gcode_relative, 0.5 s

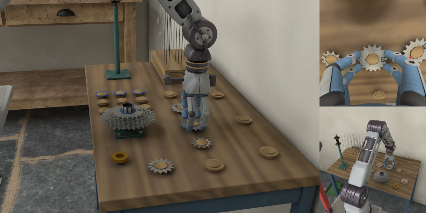R 912 -8 24, 0 0 -100, 11 99 0, 55, tips 18 -36 146, 18 35 146, -18 35 146, -18 -35 146. Base. Camera 598 -937 519, 20 88 -42, 98 -22 1

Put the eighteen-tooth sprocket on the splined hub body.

G91 G1 X-4.3 Y0.5 Z17.5 A0.0 B0.0 C-3.0 S37.3
M100 (thumb) 0.0 2.2 -0.4
M100 (index) 0.0 -3.6 -0.6
M100 (middle) 0.0 -3.6 -0.6
M100 (ring) 0.0 3.6 -0.6
